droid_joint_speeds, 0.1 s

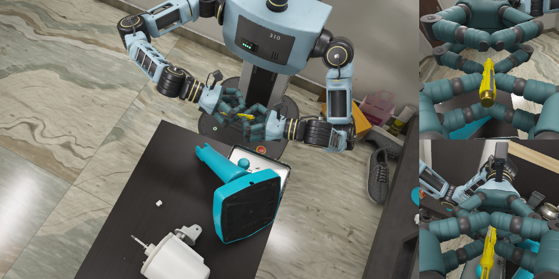R joints 84 35 -68 97 -38 51 -162, 439 75 230, -18 96 -22, 92 25 32, 0, tips 19 -6 108, 19 8 108, -19 13 108, -19 -13 109. L joints 35 28 -7 118 -83 78 -134, 452 64 198, 17 -96 -22, -95 -10 -28, 6, tips 19 10 107, 19 -12 107, -19 -5 108, -19 5 108. Torso joints 450. Camera 1023 210 1157, -44 -17 -88, -46 89 5

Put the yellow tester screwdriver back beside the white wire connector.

[0.00, 0.00, 0.00, 0.00, 0.00, 0.00, 0.00, 1.00, 0.000, 0.000, 0.000, 0.000, 0.000, 0.000, 0.000, 0.000, 0.000, 0.000, 0.000, 0.000, 0.00, 0.00, 0.00, 0.00, 0.00, 0.00, 0.00, 1.00, 0.000, 0.060, 0.060, 0.010, -0.090, 0.090, 0.000, -0.090, 0.110, 0.000, 0.090, 0.110, 0.000]
